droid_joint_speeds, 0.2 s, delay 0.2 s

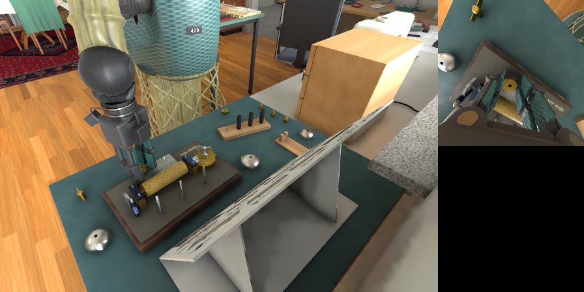R joints 142 5 -11 118 8 -24 127, 638 -342 76, 1 1 -100, -56 83 1, 33. Torso joints 576. Base. Camera 1069 -358 470, -67 35 -65, 47 88 -1

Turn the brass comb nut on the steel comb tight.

[0.04, 0.33, 0.23, 0.00, -0.97, -0.07, -1.21, 0.66, 0.000, 0.000, 0.000, 0.00]
